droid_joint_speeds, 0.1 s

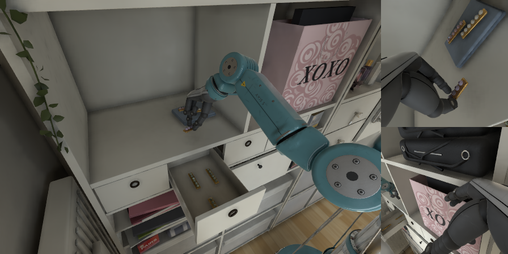R joints 57 47 -24 137 -91 76 -108, 315 -77 1540, -25 69 -68, 93 37 3, 96, tips 15 -12 123, 21 106 124, 4 106 125. L joints 13 43 6 96 19 -77 4, 457 541 1246, -7 34 -94, -98 -22 -1, 5, tips 15 -32 124, 16 -58 125, 6 -44 64. Torso joints 658. Camera 36 742 1580, 73 -34 -60, -43 -90 0

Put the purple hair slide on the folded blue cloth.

[0.00, 0.00, 0.00, 0.00, 0.00, 0.00, 0.00, 0.00, 0.000, 0.000, 0.000, 0.000, 0.000, 0.000, 0.000, 0.000, 0.000, 0.66, -0.14, -0.36, -0.66, 0.44, 0.28, -0.59, 1.00, 0.000, 0.000, 0.000, 0.000, 0.000, 0.000, 0.000, 0.000, 0.000, 0.000]
